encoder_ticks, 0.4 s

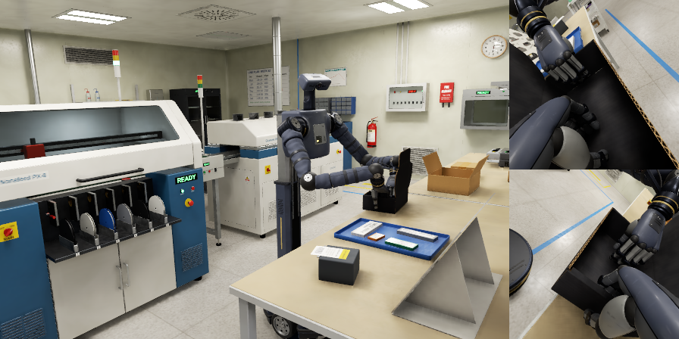R joints 36 22 -36 84 68 -88 -63, 507 -100 875, 0 -6 -100, -12 99 -6, 9, tips 16 37 123, 23 61 124, 5 61 124, -12 61 120, -27 60 109. L joints 32 26 -39 92 64 -74 -42, 502 75 868, 1 0 -100, -20 98 -1, 33, tips 16 -22 125, 21 -69 125, 4 -70 125, -12 -69 122, -28 -72 109. Torso joints 762. Base. Camera 1244 -1837 1428, -65 73 -19, 75 66 -3
2463,2298,1637,3003,2823,1046,1334,9,16,37,123,23,61,124,5,61,124,-12,61,120,-27,60,109,2412,2338,1599,3098,2772,1211,1567,33,16,-22,125,21,-69,125,4,-70,125,-12,-69,122,-28,-72,109,762,0,0,2048

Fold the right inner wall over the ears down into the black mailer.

2481,2302,1646,3022,2839,1020,1357,30,15,23,124,22,68,125,5,67,125,-12,68,121,-27,72,109,2405,2337,1599,3088,2777,1221,1555,17,16,-29,124,21,-69,125,4,-70,125,-12,-70,121,-28,-72,109,762,0,0,2048
